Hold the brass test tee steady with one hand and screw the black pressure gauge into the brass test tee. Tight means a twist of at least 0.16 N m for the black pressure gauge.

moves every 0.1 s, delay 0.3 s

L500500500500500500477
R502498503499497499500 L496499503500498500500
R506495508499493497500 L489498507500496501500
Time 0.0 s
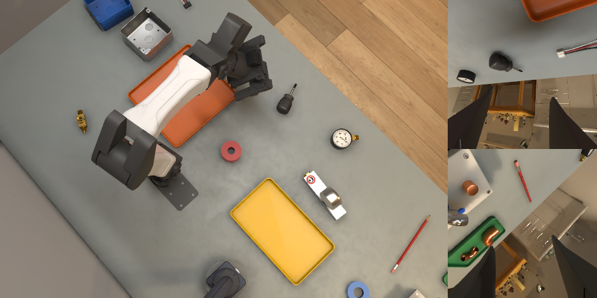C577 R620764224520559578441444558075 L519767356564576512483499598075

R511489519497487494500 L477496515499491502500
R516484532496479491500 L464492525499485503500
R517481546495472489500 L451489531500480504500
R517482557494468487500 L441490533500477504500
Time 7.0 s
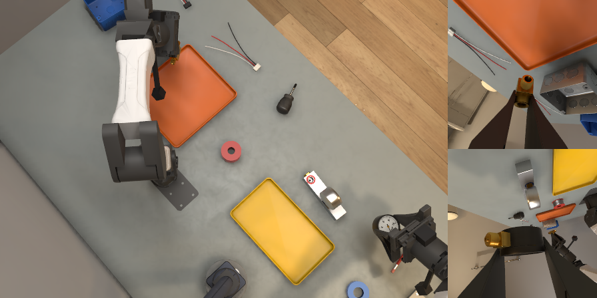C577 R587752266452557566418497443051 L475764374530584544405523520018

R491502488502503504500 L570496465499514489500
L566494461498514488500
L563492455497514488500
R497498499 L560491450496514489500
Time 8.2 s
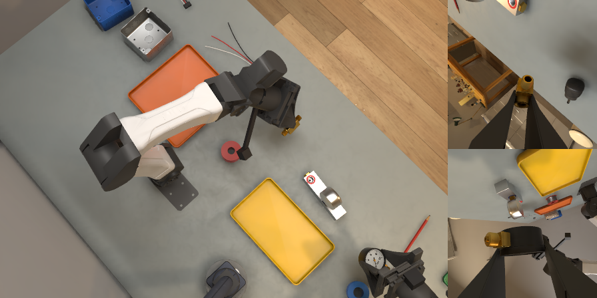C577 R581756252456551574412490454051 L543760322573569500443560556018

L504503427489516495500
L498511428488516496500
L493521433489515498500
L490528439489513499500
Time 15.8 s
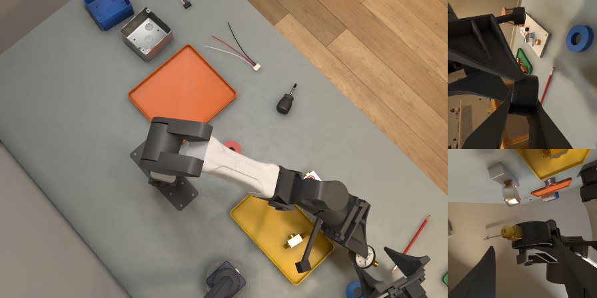C577 R580755252454533582412493454075 L576753254582538458469592523026

R481508509479494497500 L460495551502498511500
R474511511471494494500 L454495549500498512500
R468515510466494490500 L450492544498497512500
R462517508466494484500 L445491536495497511500
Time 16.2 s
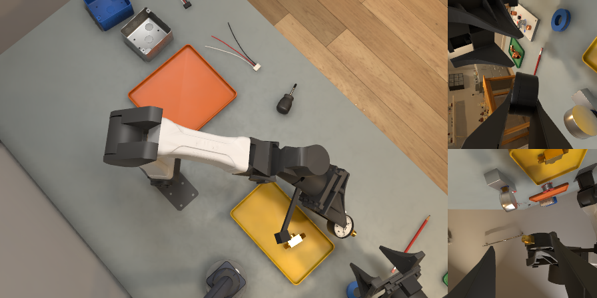C577 R577756253452540578413489452075 L563748271579547461460588525026

R458517506469495478500 L442489529492496508500
R457519506475496474500 L442488521490496506500
R460523506481497474500 L445491511488496505500
R468527505488498478500 L455495503489496504500
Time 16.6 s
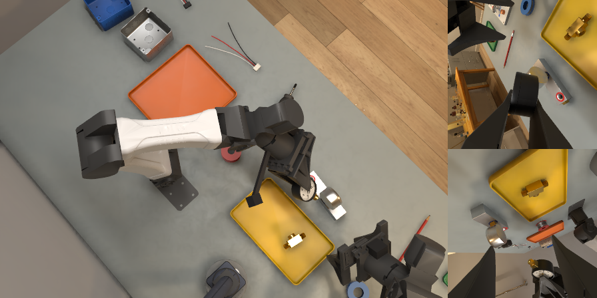C577 R564762256453574548416479450075 L543749289570562465441578522026

R477529504493499484500 L468496499491497501500
R485526504497500490500 L480495497494498500500
R492522503499500496500 L491496497496500499500
R498516500 L497497497
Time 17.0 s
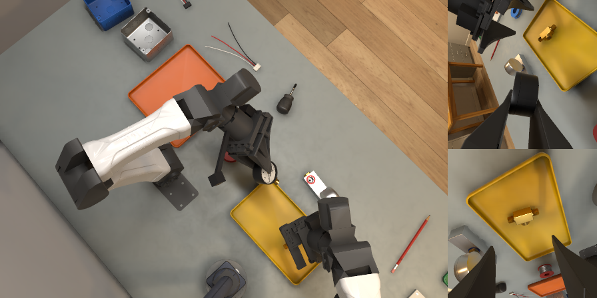C577 R549771258479595523414494449075 L523747296567564462433574508026

R500510499
hold
hold
hold
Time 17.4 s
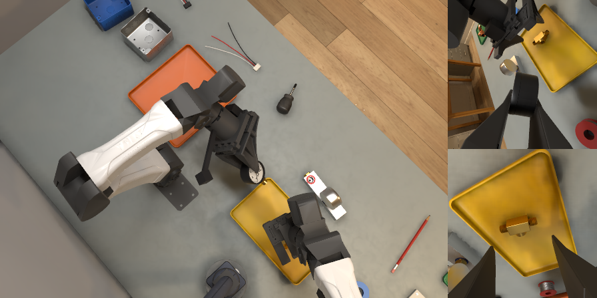C577 R546778260487597522414500449075 L518747296567563461433574504026

R501508500499499499500
R502513501499498499500
R503518502499497499500
R503521502499496499500
R502522502499497499500
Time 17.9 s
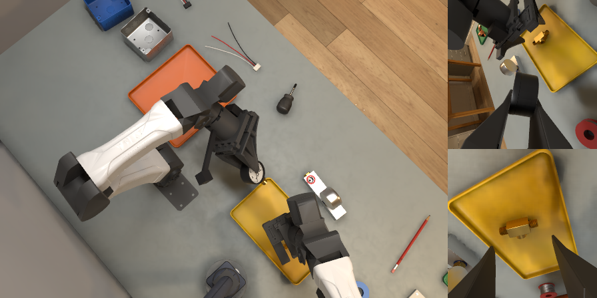C577 R545780260487597521415500448075 L518747296567563461432574504026

R501520501499498499500
R501516500
R501512500
hold
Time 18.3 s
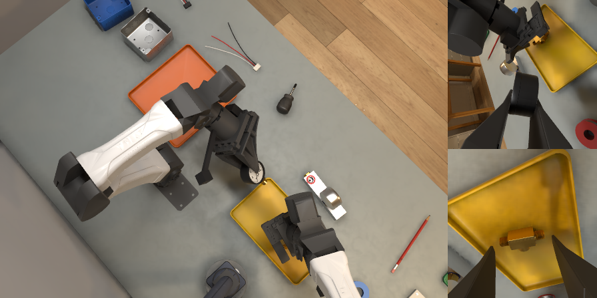C577 R546787261487597520417501445075 L518747296567563461432574504026

hold
hold
R501504499500500500460
R501504499500500500460
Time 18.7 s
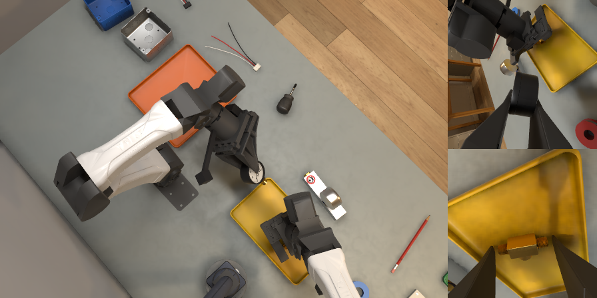C577 R546790261487597520417501444075 L518747296567563461432574504026

R501503498499499500460
R501502499499499500490
R501502499499500499490
R501502499499500499490
hold
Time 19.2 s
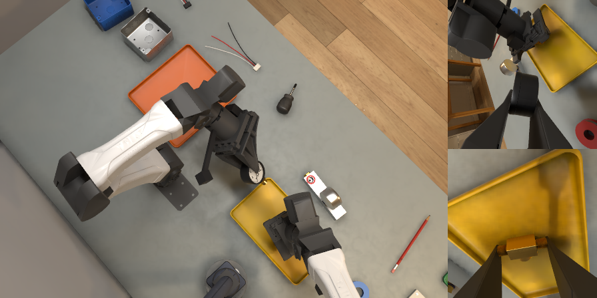C577 R546790261487597520417501444059 L518747296567563461432574504026

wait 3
R502497499
R502491499500500500500
R501481500502498501500 L500497496
R500471504505496504500 L501497494
R500462510511493510500 L505496488
R501460514516489515500 L509496481498500498500
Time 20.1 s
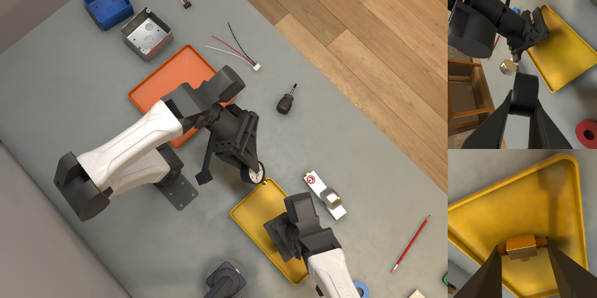C577 R546789260487597518417500444059 L518747296567563461432574504026

R502463515520484520500 L515496473
R502467514523480523500 L519497469498499499500
R503473511522481522500 L522499470
R502477508520483520500 L522504475
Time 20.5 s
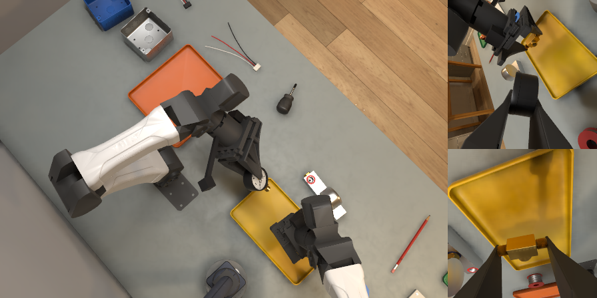C577 R547777263471591529424497435059 L520746291567562460433574502026

R501482507516487515500 L520508480
R500486506512491511500 L518510485
R500490505508495506500 L513507490
R499494503 L510504494
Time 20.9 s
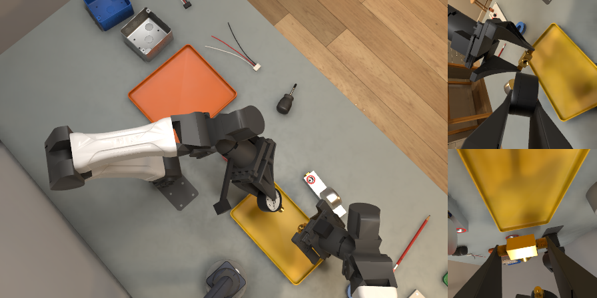C577 R548768267440570539443497418059 L528747280567562459433574501026

L506501496
L504500498
hold
hold
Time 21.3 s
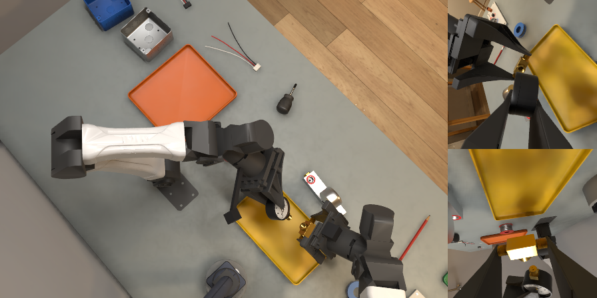C577 R548766268434563540448499415059 L532750277567562459432574501026

L505499498498500498500
L508501497497500497500
L510502495496501496500
L512502494495502496500
L511502493
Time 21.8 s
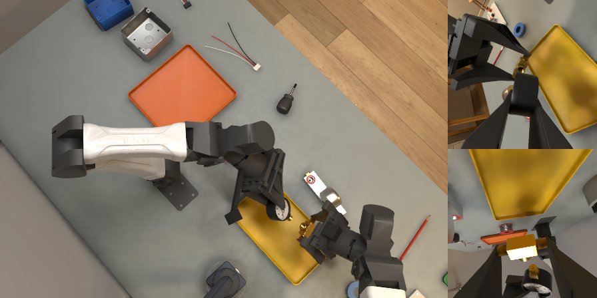C577 R548766268434563540447499415059 L532750277567562459432574501026

L508502493497502497500
L506501494
L505500496498502498500
hold
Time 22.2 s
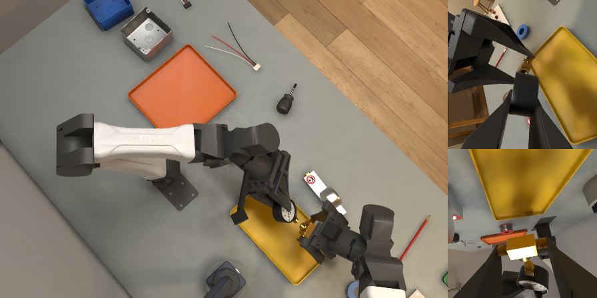C577 R548766268434563540447499415059 L536753275568559457434575498026

L502497497
hold
hold
L504497497
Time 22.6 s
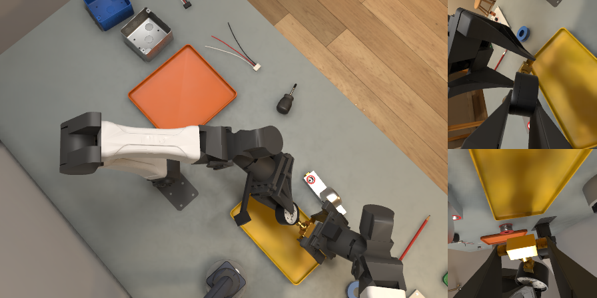C577 R548766268434563540447499415059 L537754275568558455434575498026

L505497497499502497500
L507497497500502497500
L508497496500502496500
L510497495
L510497495500502496500
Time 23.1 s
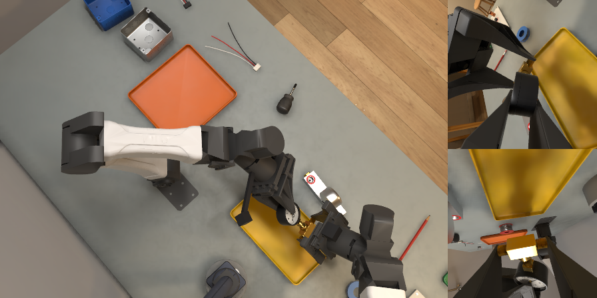C577 R548766268434563540447499415059 L538754274568558455435576499026

L509498495
L508497497
hold
L506496498
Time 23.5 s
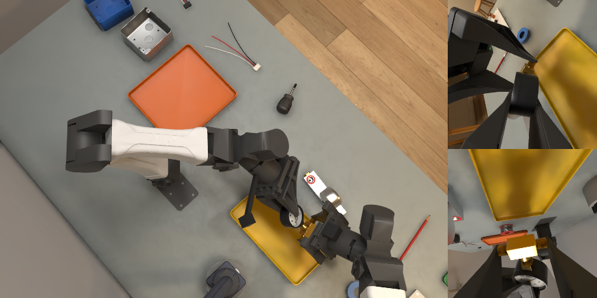C577 R548766267434564540447499415059 L540755273568557454435576500026

hold
hold
hold
L505496499500500498500
L506497500
